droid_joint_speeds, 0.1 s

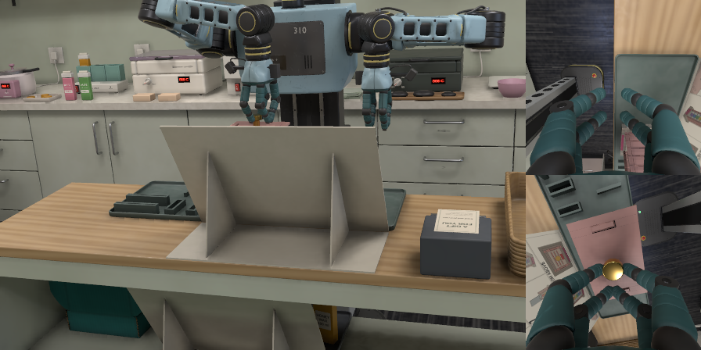R joints 115 13 -104 92 -66 82 89, 429 17 213, 0 0 -100, -97 25 0, 21, tips 18 -19 130, 19 18 130, -19 4 131, -19 -6 131. L joints 88 82 -79 137 -84 96 56, 334 270 176, 0 0 -100, 100 0 0, 19, tips 19 18 131, 19 -18 131, -19 -17 131, -19 17 131. Torso joints 730. Base. Camera 1896 513 555, -90 -31 -30, -30 95 -7

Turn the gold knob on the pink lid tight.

[0.00, 0.00, 0.00, 0.00, 0.00, 0.00, 0.00, 0.94, 0.000, 0.000, 0.000, 0.000, 0.000, 0.000, 0.000, 0.000, 0.000, 0.000, 0.000, 0.000, 0.00, 0.00, 0.00, 0.00, 0.00, 0.00, 0.00, 0.82, 0.000, 0.000, 0.000, 0.000, 0.000, 0.000, 0.000, 0.000, 0.000, 0.000, 0.000, 0.000, 0.000, 0.000, 0.000, 0.00]
